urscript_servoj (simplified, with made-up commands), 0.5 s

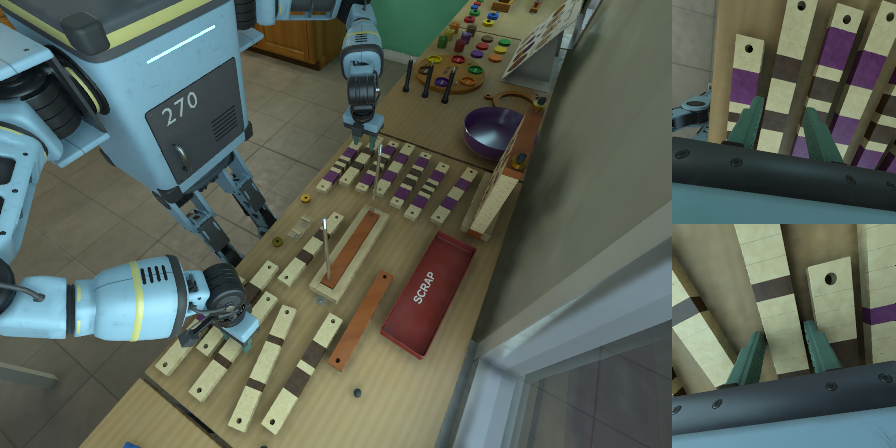R joints 95 52 -121 104 68 -67 -28, 396 -344 15, -1 -21 -98, -100 0 1, 44. L joints 89 61 -103 118 67 -82 -27, 363 329 84, -1 20 -98, 100 1 -1, 45. Torso joints 500. Base. Camera 700 -384 733, -31 49 -81, 86 51 -2
right: servoj([1.6511, 0.9032, -2.1153, 1.8170, 1.1851, -1.1609, -0.4917])
right: rq_move(152)
left: servoj([1.5486, 1.0575, -1.8015, 2.0674, 1.1634, -1.4383, -0.4658])
left: rq_move(151)
set_torso([0.500])
set_base([0.000, 0.000, 0.0000])

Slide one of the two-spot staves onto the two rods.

right: servoj([1.6500, 0.9012, -2.1148, 1.8159, 1.1839, -1.1597, -0.4905])
right: rq_move(245)
set_base([0.000, 0.000, 0.0001])
